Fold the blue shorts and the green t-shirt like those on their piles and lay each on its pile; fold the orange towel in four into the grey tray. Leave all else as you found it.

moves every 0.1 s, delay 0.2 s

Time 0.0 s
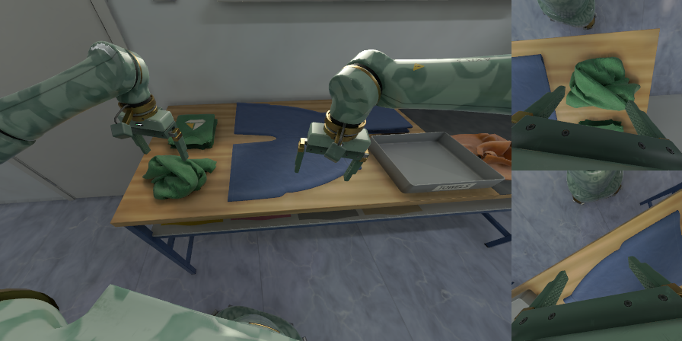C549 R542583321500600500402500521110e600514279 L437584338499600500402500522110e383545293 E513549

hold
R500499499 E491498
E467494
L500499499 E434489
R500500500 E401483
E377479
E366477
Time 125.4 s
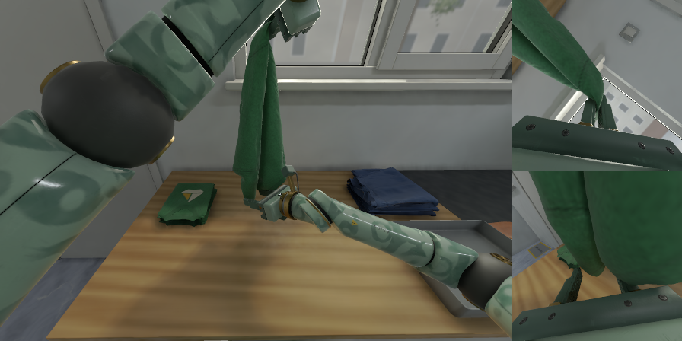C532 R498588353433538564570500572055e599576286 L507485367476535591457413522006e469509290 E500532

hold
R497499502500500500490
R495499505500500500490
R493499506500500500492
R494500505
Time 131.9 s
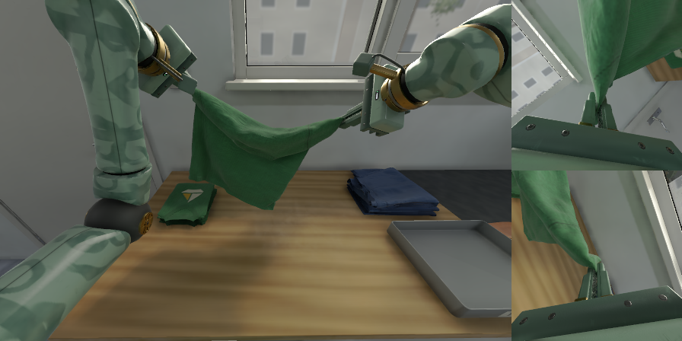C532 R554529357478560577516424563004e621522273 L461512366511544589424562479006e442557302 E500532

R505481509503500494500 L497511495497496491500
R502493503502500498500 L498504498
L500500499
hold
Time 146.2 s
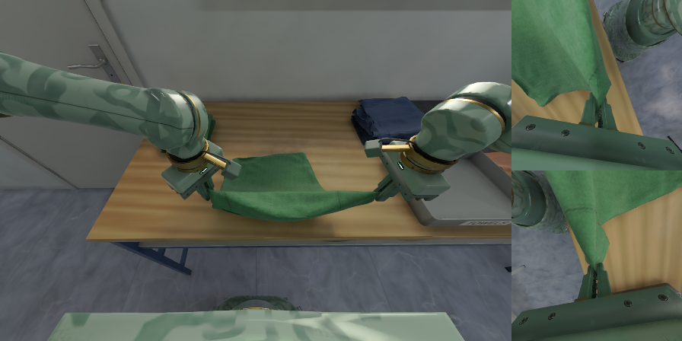C552 R574589301500600501499499600004e634530260 L472590302500600501438501422006e402517295 E500552

L500495496499502500500
hold
R499500500
L500500499
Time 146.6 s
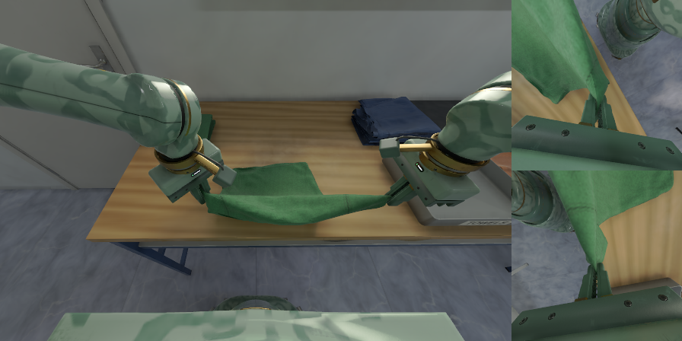C552 R575584296500600500498500600004e635529256 L472585298500600500430500428006e401514293 E500552

hold
hold
hold
hold
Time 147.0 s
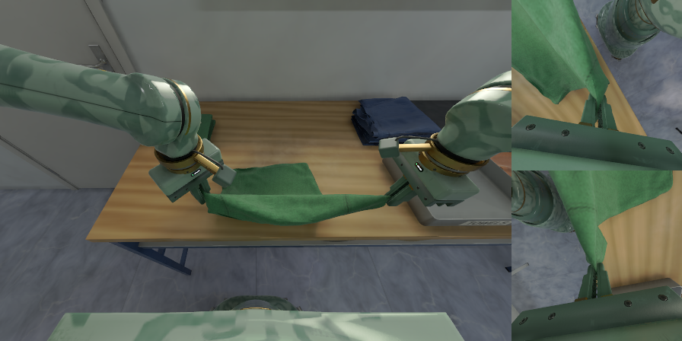C552 R574584296500600500498500600004e635529256 L472585298500600500430500428006e401514293 E500552

hold
hold
hold
hold
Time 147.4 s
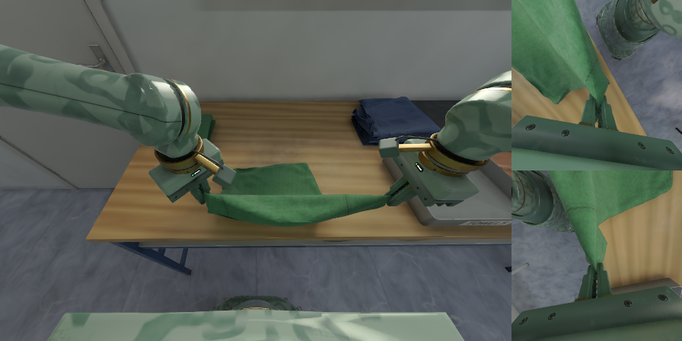C552 R574584296500600500498500600004e635529256 L472585297500600500430500428006e401514293 E500552

hold
hold
hold
hold
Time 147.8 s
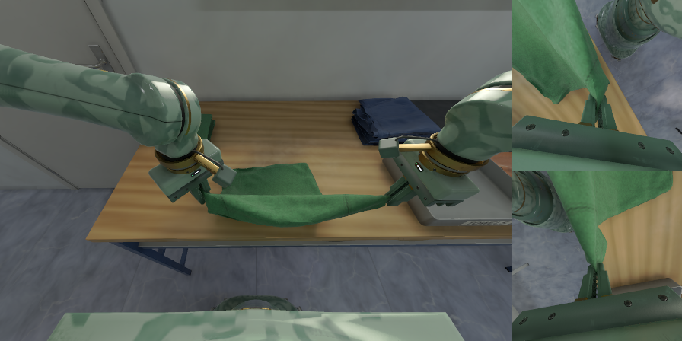C552 R574584296500600500498500600004e635529256 L472585297500600500430500428006e401514293 E500552

R500506500 L500506500
R500512501 L500513500
R500515502 L500516500
R500515501 L500515500
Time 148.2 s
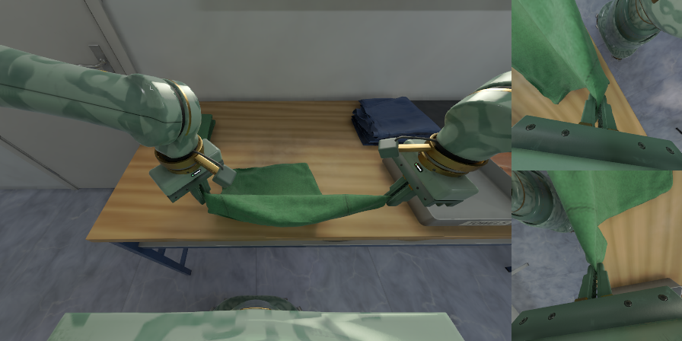C552 R574585296500600500498500600004e635530257 L472586298500600500430500428006e401514293 E500552

R500515501 L500515500
R500516501 L500515500
R500516501 L500516500
R499514502 L500515502
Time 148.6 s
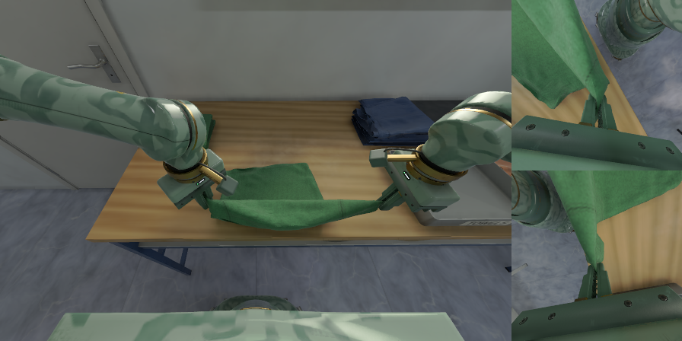C552 R575591297500600500498500600004e635532257 L472593298500600500430500428006e402519295 E500552

R499512506 L500512506501499500500
R499510511 L500508511501498500500
R500508514 L500507513500497500500
R499507515 L501506514500497500500
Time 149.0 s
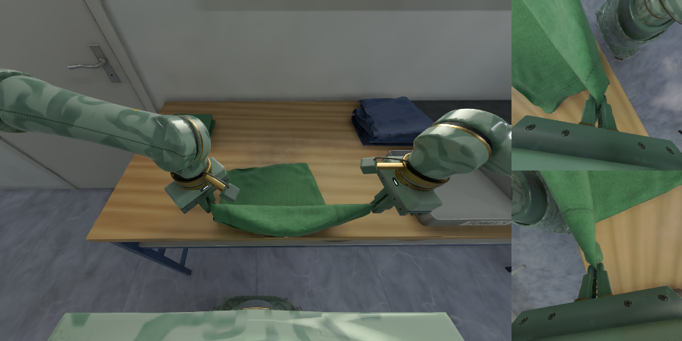C552 R574598299500600500498500600004e634533259 L472599299500600500431500428006e402523296 E500552

R499508514 L501506514500497500500
R499508514 L500507514500497500500e501510502
R499508514 L500507514500497499500
R499508514500501500500 L500507514500497499500
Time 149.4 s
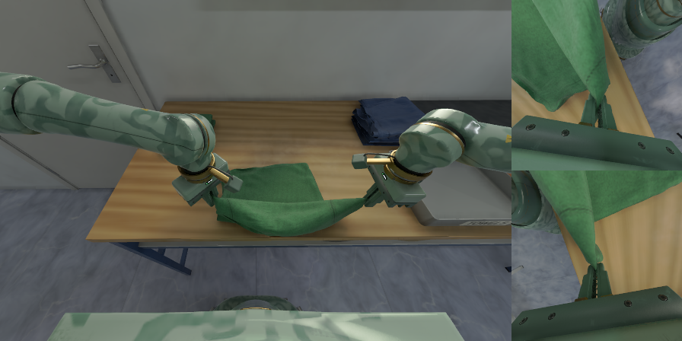C552 R574602305500600500498500600004e632534264 L472602305500600500434500425006e403525297 E500552

R499508515e494500511 L501507514500497500500
R500509515e495498510 L501508514501496500500
R500510515e494502510 L500509515501496500500
R499510515e494504510 L500509515500496500500
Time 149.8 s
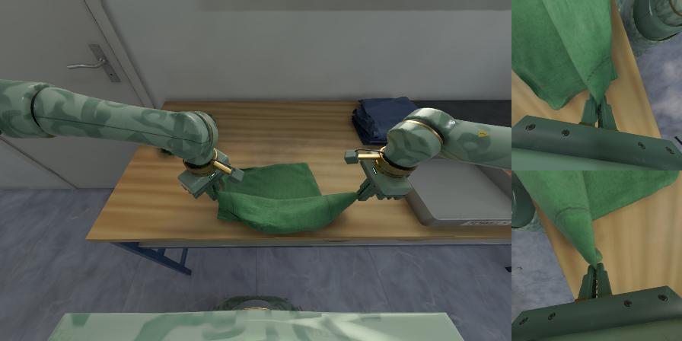C552 R574605311500600499499501600004e630535268 L472605311500600500437500422006e404529298 E500552

R499509516 L501509515500496500500
R500509514 L500509514500496500500
R499506509 L500505509
hold
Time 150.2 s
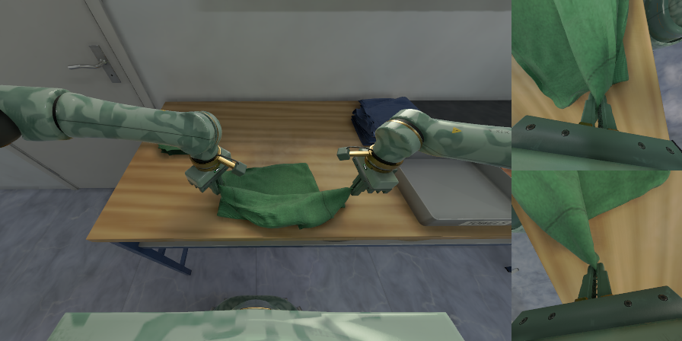C552 R574610318500600499499501600004e627536273 L472610318500600500442500418006e406532299 E500552

R500499499
hold
hold
hold
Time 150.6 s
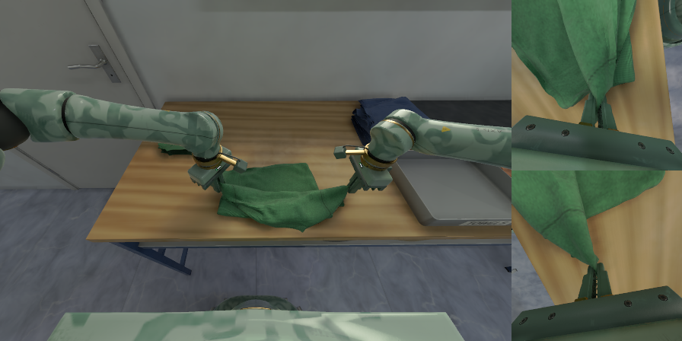C552 R573612320500600500499500600004e626537275 L472611320500600500444500417006e407533300 E500552

R500503499 L499502500
R501506499 L499506499
R501508500 L499508499
R501508500500500500516 L499507500500500500514
R501505500
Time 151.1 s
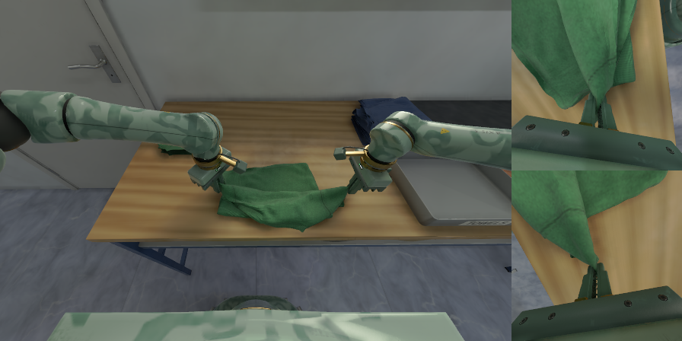C552 R574613320500600500499500600004e626538275 L472613320500600500444500417006e406534300 E500552

hold
hold
hold
hold
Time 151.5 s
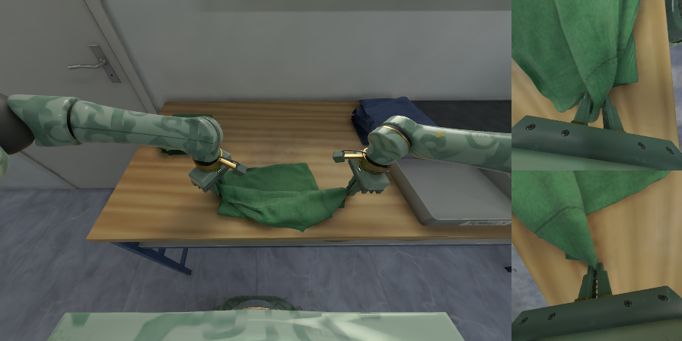C552 R574616320500600499499501600004e626539275 L472614320500600500444500417020e406535300 E500552

hold
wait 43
R500500499500500500520 L500500499500500500520
hold
hold
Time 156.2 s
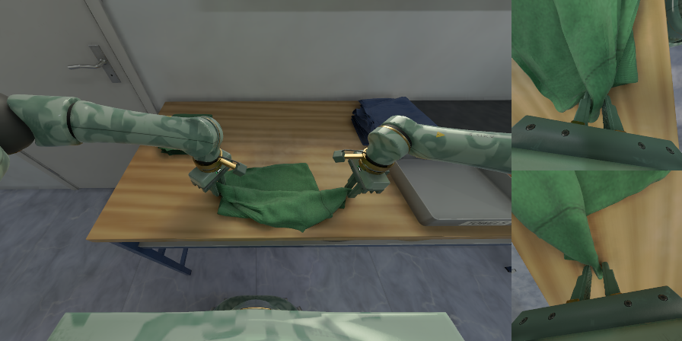C552 R574616320500600500499501600020e626539275 L472614320500600500444500417020e406535300 E500552

hold
R500499500501500500520 L500500500500500500520
hold
R499497500500501500503 L499498500500500500503
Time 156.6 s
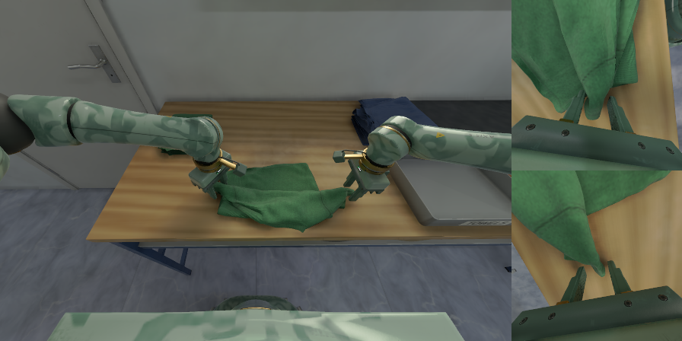C552 R574616320500600499499501600040e626539275 L472615320500600500444500417040e406535300 E500552

R497488503500506500500 L498488501500503500500
R496478506500512500504 L497478502500506500503
R495472507500515500500 L496473503501508500500
R495471507500516500503 L496473503501508500504
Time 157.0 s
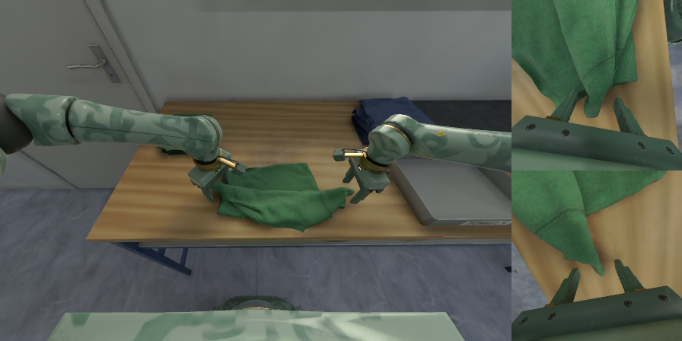C552 R573614321500600500502500600063e626538275 L471613320500600500442500418063e406534299 E500552

R495472506499516500500 L497473504500508500500
R494474507500516500500 L497475504500508500500
R491485508500516500500 L499485505500509500500
R487495510500516500500 L501496505500510500500
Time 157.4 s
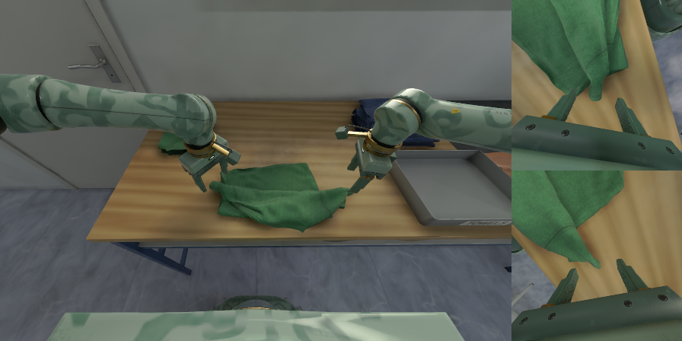C552 R571602324500600500525500597070e625534276 L470601322500600501433501425070e404528298 E500552

R486501510499516500500 L502502506500510500500
R486502510500517500500 L502502506500510500500
R486501510500517500500 L503501506500510500500
R485502509500517500500 L503501506500511500500
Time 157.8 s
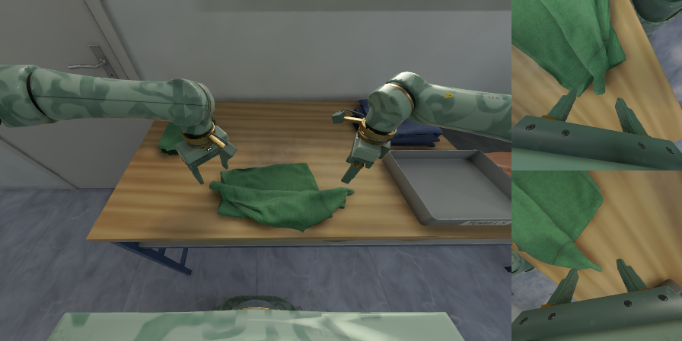C552 R567598328500600499548500588070e621533281 L470598324500600500423501436070e404527298 E500552

R485502509500516500500 L503502506500511500500
R486501510501516500500 L502502506500510500500
R486501510501517500500 L502501506501510500500
R486501510500517500500 L503501506501510500500
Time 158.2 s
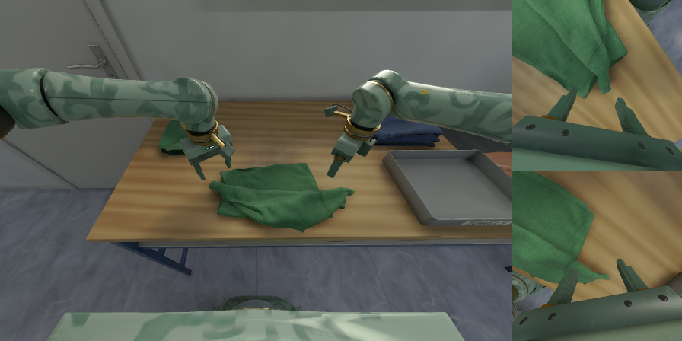C552 R560599332500600499568500573070e616535287 L471599327500600500414500449070e406529299 E500552

R486501510500517500500 L503502506500510500500
R486502510500517500500 L502502506500510500500
R485502509500517500500 L502501506500510500500
R485501509500516500500 L503501506500511500500
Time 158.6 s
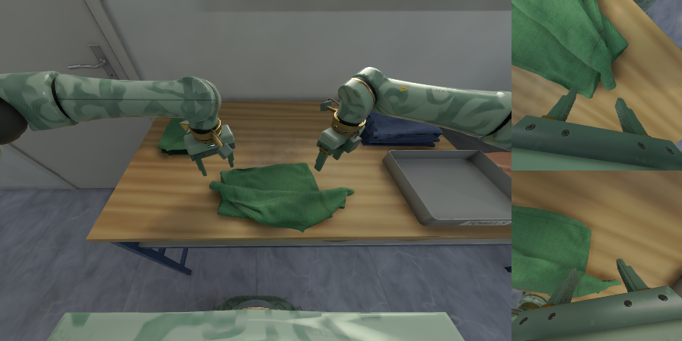C552 R554600337500600500584500554070e610537291 L472600330500600500407500462070e408531300 E500552

R486501510501516500500 L503501506500511500500
R486502510501517500500 L503502506501510500500
R486501510500517500500 L502502506501510500500
R486501509500515500500 L502501505500509500500
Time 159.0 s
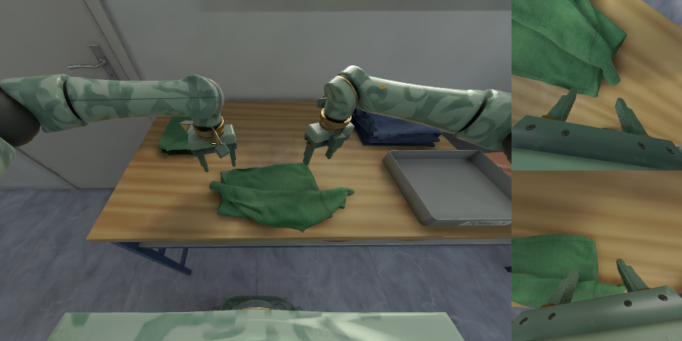C552 R548601341500600500595500531070e604539296 L473601333500600500403500477070e409533301 E500552

R492500505500509500500 L501500503500506500500
R498500501
hold
R500500499501500500500
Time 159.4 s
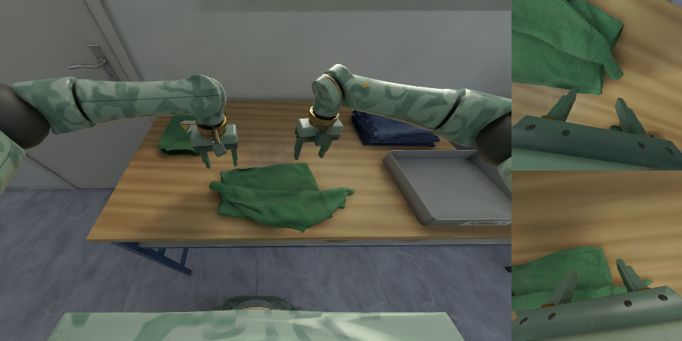C552 R543601345500600499599500511070e599540299 L474601335500600500401500490070e411535301 E500552

hold
R500499500
R500500500500500500495 L500501500500500500495
R502507499500500501500 L500508500500500499500
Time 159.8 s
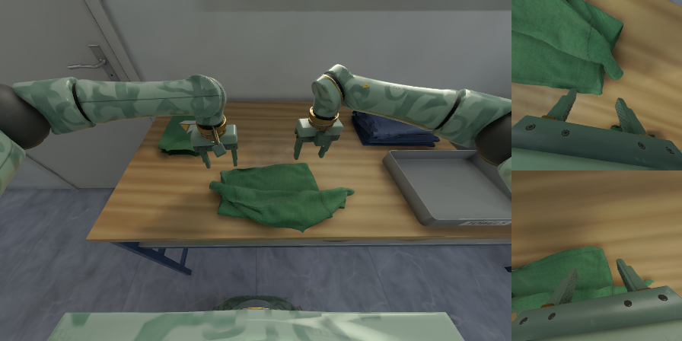C552 R543601345500600500599500510070e599540299 L474601335500600500401500490070e411535301 E500552

R504515499500499502496 L501515500500499498492
R505519499500499503500 L501518500500499498500
R505519499500499503495 L501518500500499498495
R505518499 L500518501501499498500
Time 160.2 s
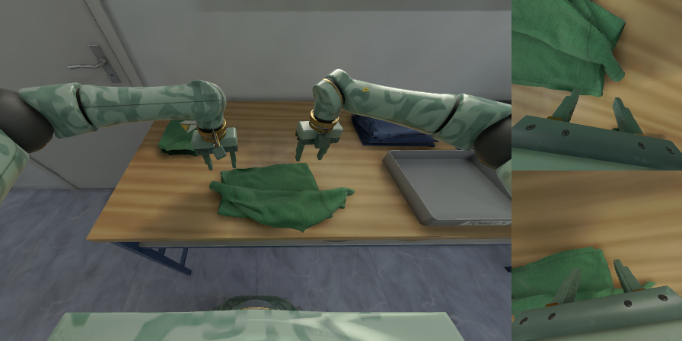C552 R544605345499600500599501511061e600542298 L474605335502600500401502490061e411537301 E500552

R504518499500499502500 L500519501501499497500
R502514499 L500515500
R501511499 L500511500
R500509500 L500510499
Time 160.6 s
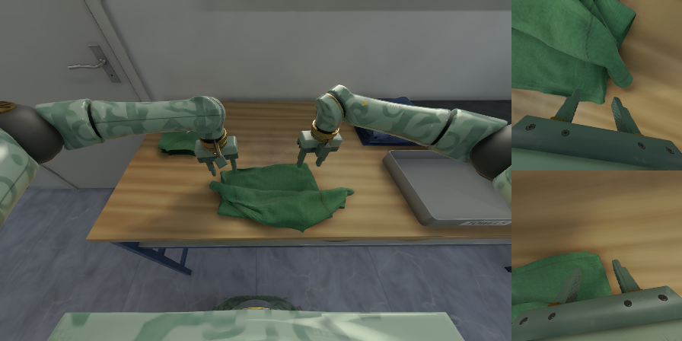C552 R546613344495600500599505512056e602547296 L475613336505600500401505488056e410543301 E500552

R500509500500501500493 L500509499500500500493
R498505499 L501505500
R497501499500500501493 L503501500500500499492
R496500499 L504501500
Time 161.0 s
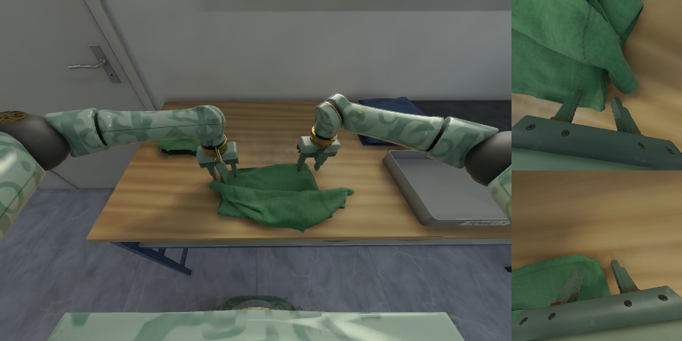C552 R546618344495600500599505512049e601550296 L475618336506600500401506488050e410546300 E500552

R497500500500500501493 L505501500500500499490
R496500500500500502500 L506501500500500498490
R497500499500500502490 L505501500500500498490
R497500499500500501490 L505501500
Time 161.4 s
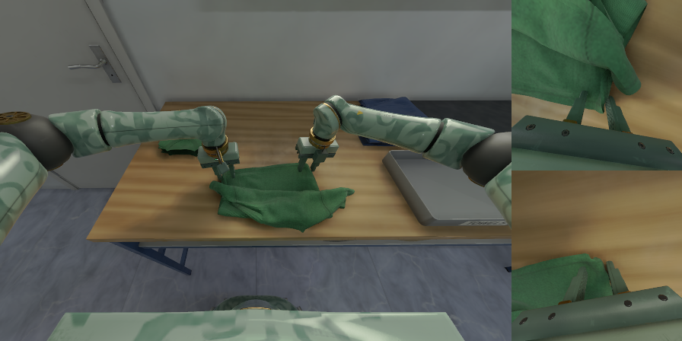C552 R545618344494600499599506512035e601550296 L476618336506600500401506488034e411546301 E500552

R497500500500500501494 L505501501500500498494
R496500500 L505501501
R496500499500500501490 L504501500500501498491
R497500499 L505501500500501498490
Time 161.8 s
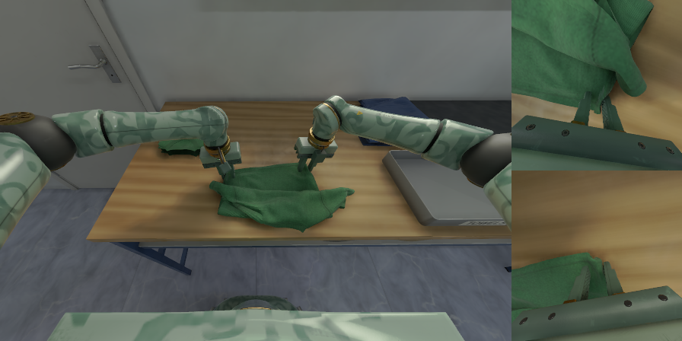C552 R543618344492600499599508512024e601551296 L477618336508600500401508488020e412547301 E500552

R497500500500500501493 L504501500500500499496
R496500500500500501493 L504501500500500499500
R497501500500500501504 L503501500500500499500
hold
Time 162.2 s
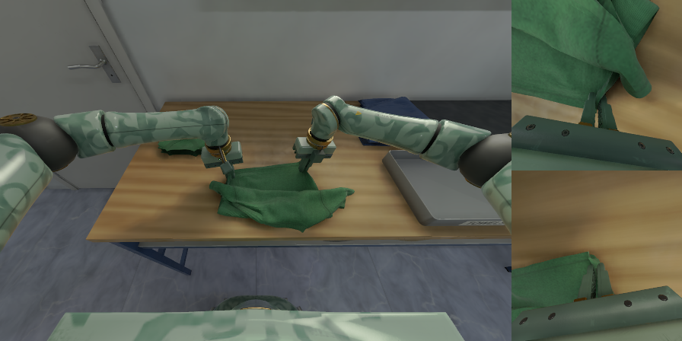C552 R542618344491600499599509512005e600551296 L479618336510600500401510488006e412547301 E500552

hold
R500500499500500500495 L500501500
hold
hold
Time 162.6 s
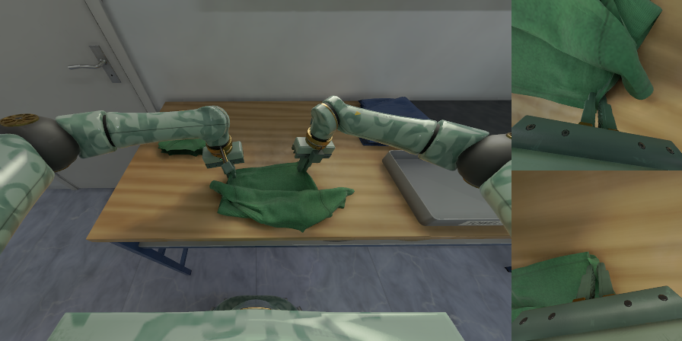C552 R541618344490599499599510512008e600552297 L480618336510599500401510488006e412547301 E500552

hold
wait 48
R501485503504501500500 L500486507504501500500
R502470506508503500500 L501470514508502500500
R503462507509504501500 L501462517510503500495
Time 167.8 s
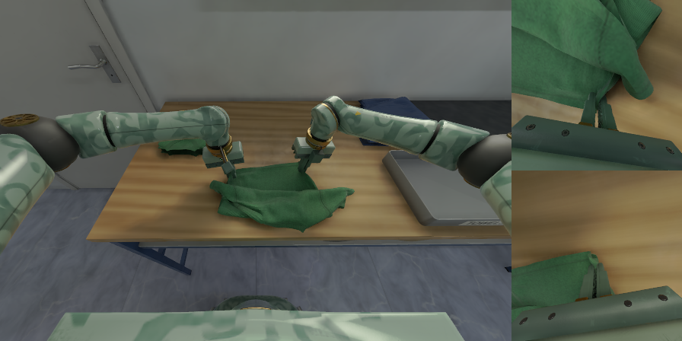C552 R541618344490599499599510512003e600552296 L480618336511599500401510488006e412547301 E500552

R503463506509504501500 L501462515510503501500
R502464503510503501500 L501463510511502500500
R501464499511502501500 L501463503511501500500
R501464496511502501500 L500464498511501500500
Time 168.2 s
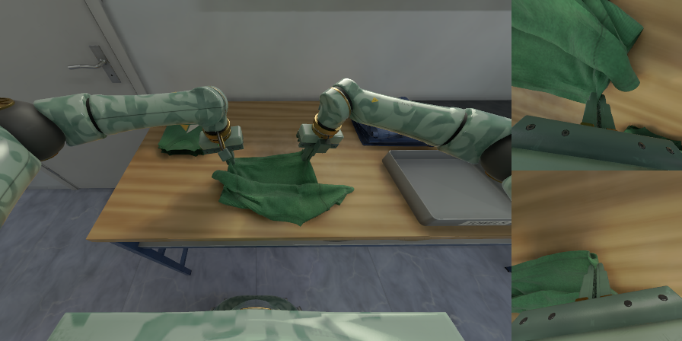C552 R542604347489599512599510508003e605545295 L480604343510599513401511493003e411540302 E500552

R501464496511502501500 L500464498511501500500
R501465496510502501500 L500464499512501500500
R501465496510502502500 L500464499511501500500
R500464496511502502500 L500464498511501499500
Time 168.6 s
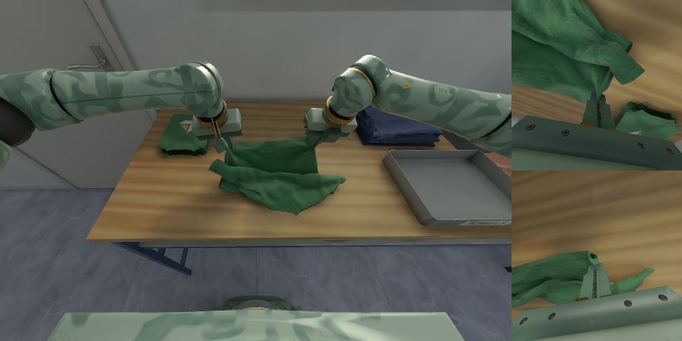C552 R542588346488595529599511506003e610539291 L480588344511595529401512497003e408531300 E500552

R501464496511502501500e508484493 L500464498511501499500
R501464496511502501500e507483493 L500464498512500500500
R501464496511501502500 L501463498511500500500
R501463492510501502500 L501462494510501499500
